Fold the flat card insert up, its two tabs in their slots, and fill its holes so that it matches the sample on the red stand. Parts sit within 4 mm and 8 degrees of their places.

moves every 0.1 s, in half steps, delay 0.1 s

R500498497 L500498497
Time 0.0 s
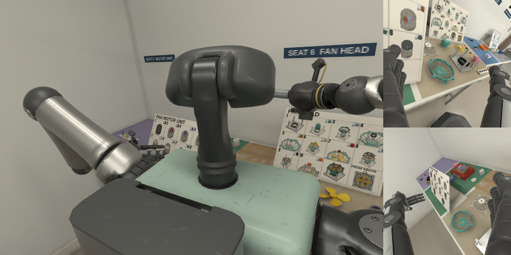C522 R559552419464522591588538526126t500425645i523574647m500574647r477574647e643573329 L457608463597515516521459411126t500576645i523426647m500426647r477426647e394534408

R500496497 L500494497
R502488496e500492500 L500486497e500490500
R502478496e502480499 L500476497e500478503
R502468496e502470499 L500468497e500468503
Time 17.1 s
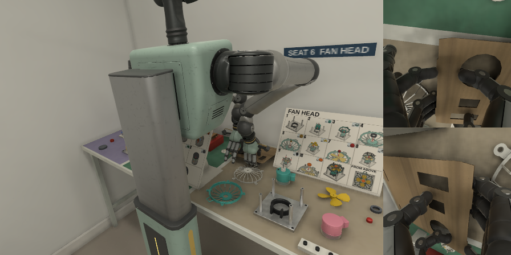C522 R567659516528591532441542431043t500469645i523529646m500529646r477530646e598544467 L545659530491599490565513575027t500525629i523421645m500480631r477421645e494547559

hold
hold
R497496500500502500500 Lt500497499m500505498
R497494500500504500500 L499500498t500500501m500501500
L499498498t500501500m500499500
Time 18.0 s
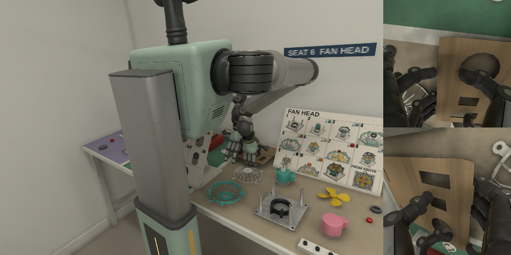C522 R566658516528591531440542432043t500469645i523530646m500530646r477530646e598544467 L546658530491599490566513574031t500526629i523419644m500478631r477419644e494547559

L501470504502500499500t500505500i500483489r500483489
L501456520504488502500i500487491r500487491
L504444541508474503500t500501500i500491493r500491493
L504444563512458505500i500494495r500494495e499464508
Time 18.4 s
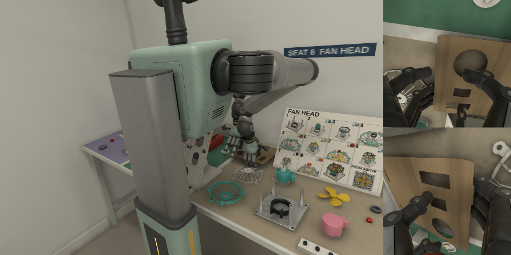C522 R566658516528591531440542432043t500469645i523530646m500530646r477530646e598544467 L547649535491599493559511580042t500531629i523401632m500471631r477401632e492542561

L503450577515446508500e505456503
L504460584518440508500e509462498
L506466583521438506500e516464494
L503478577521438503500e515470492
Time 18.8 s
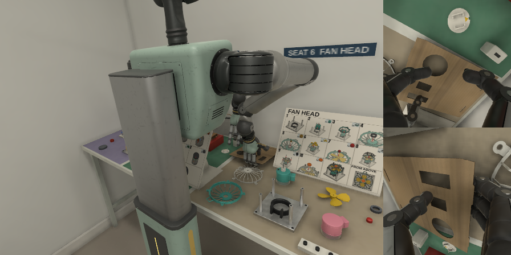C522 R566658516528591531440542432043t500469645i523530646m500530646r477530646e598544467 L548640553488599501518501598042t500531629i523398630m500471631r477398630e493533561

L504488571521438503500
L501498565523438502500
R499498498 L503504561523440499500e524508487
L502508560523440499500e530506482
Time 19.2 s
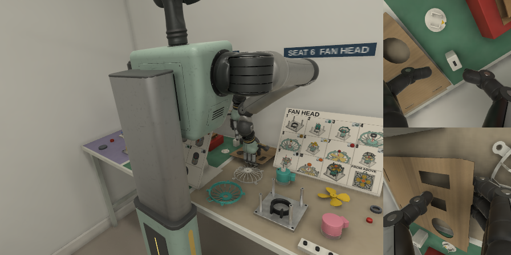C522 R566658516528591531440542432043t500469645i523530646m500530646r477530646e598544467 L549640568485598510471486595042t500531629i523398630m500471631r477398629e496532559

L503510558523440499500e531518478
L502512551520446499500e528526478
L503510546520452499500
L502506533514466498500
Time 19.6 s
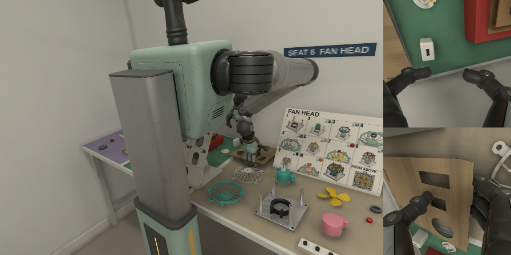C522 R566658516528591531440542432043t500469645i523530646m500530646r477530646e598544467 L550642581480596518435473571042t500531629i523398630m500471631r477398629e502536555

L500502518509480498500
L498500510506490500500
hold
L499498496
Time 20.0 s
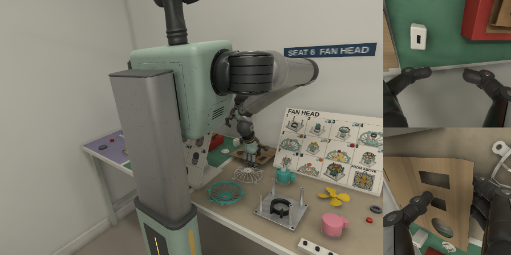C522 R566658516528591531440542432043t500469645i523530646m500530646r477530646e598544467 L550643584478596520429470563042t500531629i523398630m500471631r477398629e504538553

hold
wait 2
Lt500503502m500497502
Lt500519508m500480509
Lt500544508m500453509r500500499
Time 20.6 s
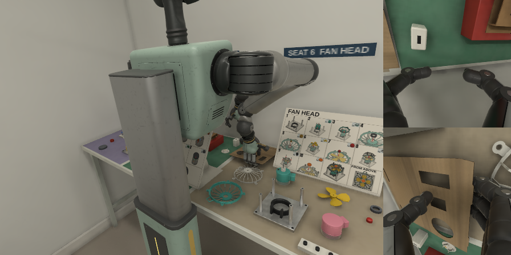C522 R566658516528591531440542432043t500469645i523530646m500530646r477530646e598544467 L550643584478596520429470564051t500535632i523398630m500466635r477398629e504538553

Lt500560498i500500499m500437498
Lt500553489m500446488
Lt500535486
Lt500519489i500499499
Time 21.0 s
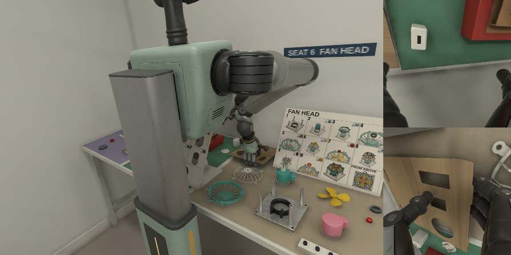C522 R566658516528591531440542432043t500469645i523530646m500530646r477530646e598544467 L550643584478596520429470564126t500594631i523398629m500401631r477398629e504538553

Lt500509494
hold
L497504497
L497514497
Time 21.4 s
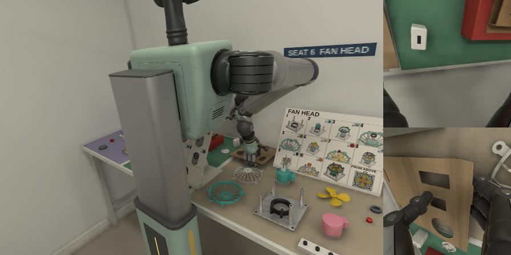C522 R566658516528591531440542432043t500469645i523530646m500530646r477530646e598544467 L550643584478596520429470564126t500602625i523397628m500398629r477399629e504538553

L497532500
L496550501
L496556498
L497550497
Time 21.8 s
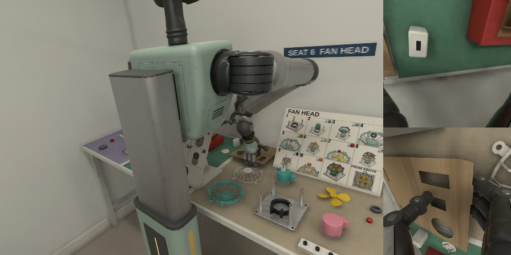C522 R566658516528591531440542432043t500469645i523530646m500530646r477530646e598544467 L550653584478595520429470564126t500602625i523398628m500398629r477399629e506546550

L499538498
L497524497
L496514498
L495512497m500501500r500499499
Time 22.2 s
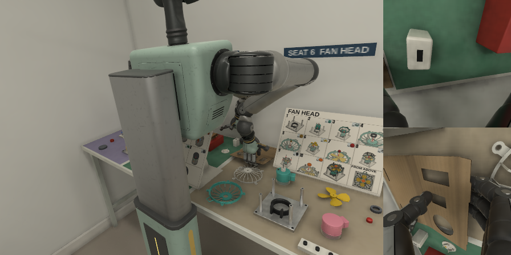C522 R566658516528591532440542433043t500469645i523530646m500530646r477530646e598544467 L550658584479596519429471564126t500602625i523397628m500397628r477398629e507550548

hold
hold
hold
R491498508502500499500t500503500i500497500m500497500r500497500
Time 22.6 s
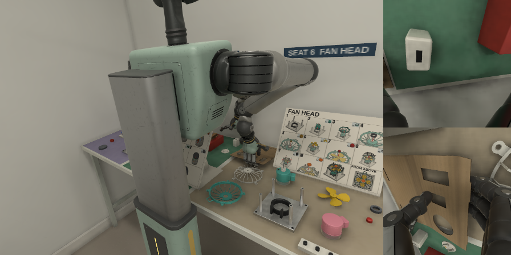C522 R566658516528591532440542432043t500469645i523530646m500530646r477530646e598544467 L550659584481596518428474565126t500602625i523397628m500398629r477399629e506550549

R481498514505498496500t500506500i500493500m500493500r500493500 Lr500498499
R469500519508498493500t500509500i500490500m500490500r500490500
R462500523509500492500t500502500i500499500m500499500r500499500
R457500524511500491500t500509497i500498499m500498499r500498499 Lr500498498
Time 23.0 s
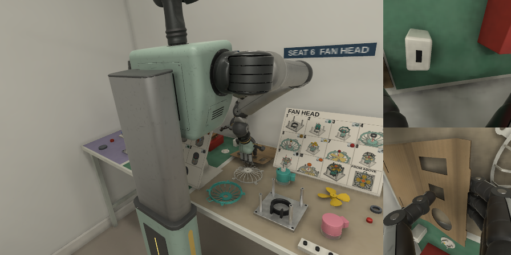C522 R560658520532588536442548434030t500475645i523523646m500523646r477523646e592548472 L550659584481596518428474565126t500602625i523397628m500398629r477398629e506550549

R459500520509500492500t500524490i500488496m500488496r500488496 Li500501501
R469500514506500495500t500531485i500482494m500482494r500482494 Lm500499499
R478500506505500496500t500524488 Lr500498498
R490500504501500502500t500514494i500489497m500489497r500489497
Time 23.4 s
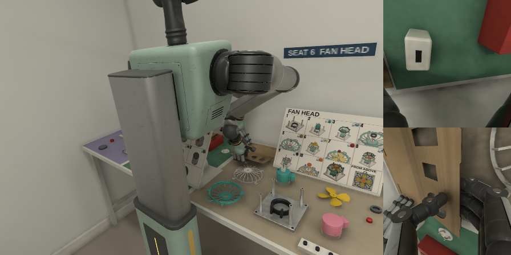C522 R554658524536584541445554437000t500496636i523512643m500512643r477512643e585552477 L550659584481596518428474565126t500602625i523397628m500397628r477397628e506550549

R496502498492500507500t500505500i500493499m500493499r500493499
R500502497486500512500t500500503i500496500m500496500r500496500
R500502497480500517500t500495505i500499501m500500501r500500501
R502502499474500522500t500490506i500502501m500502501r500502501
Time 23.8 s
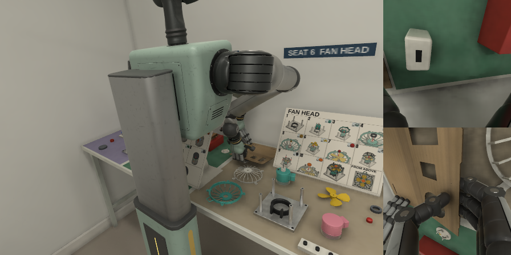C522 R553659524529590533440544433000t500495638i523514645m500513645r477513645e587550475 L550659584480596518428473564126t500602625i523397628m500397628r477397628e506550549

R503504500473500524500t500488506i500503501m500503501r500503501e521482490 Lr500499499
R501504502471498525500t500488505m500502500r500503500
R504504502471500525500i500501500m500501500
R504504502471500525500t500492503
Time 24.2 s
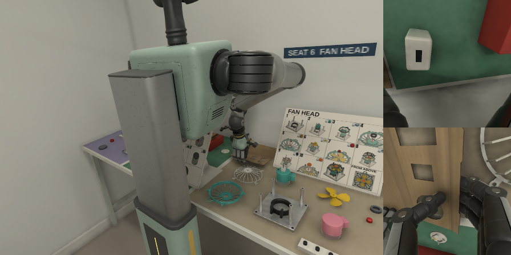C522 R553660523512598514435518426012t500489641i523518647m500518647r477518647e590548473 L550659584481596518428473564126t500602625i523397628m500397628r477397628e506550549

R504506502471500525500m500500499
R505508503473500524500i500499499m500499499 Lr500499499
R504508502477500520500t500493503 Li500502501
R503504503483500514500
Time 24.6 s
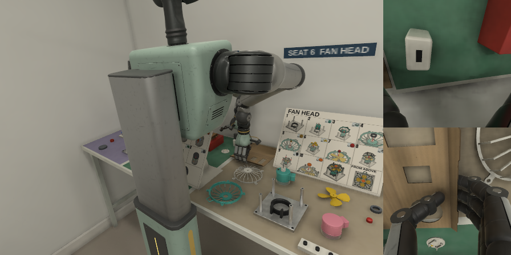C522 R553661524495600495434493425015t500487641i523520647m500520647r477519647e589549474 L550659584481596518428473564126t500602625i523398628m500397628r477397628e506550549

R501502502489500509500t500495503i500497499
R501502502494500505500t500497502i500496499m500496499r500497499 Lr500499499
Rt500498502
Li500500499
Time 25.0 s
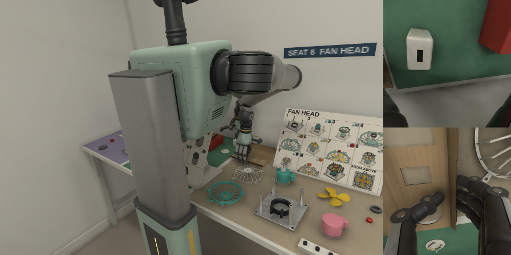C522 R553661524490599490435486426015t500487642i523520647m500519647r477519647e587550475 L550659584481596518428474564126t500602625i523399629m500398629r477398629e506550549

Rt500497502m500497499
Rt500496502i500497499
Ri500492500m500491500r500491500 Li500498499
Ri500483494m500483494r500484494 Li500498498r500498498
Rm500484494r500485494
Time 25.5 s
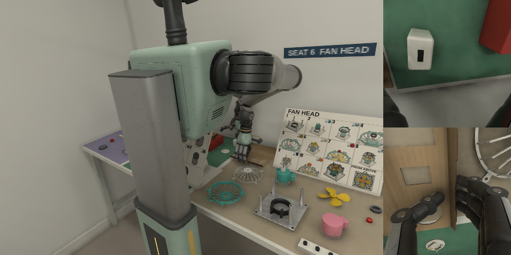C522 R553661524490599490435486426013t500487642i523518648m500518648r477517647e587550475 L550659584480596518428473564126t500602625i523398629m500398629r477398629e506550549

Ri500488494m500488494r500489495 Li500499499
Rt500496502i500495497m500495497r500496498
Rr500498499
Rt500495503i500497499m500498499
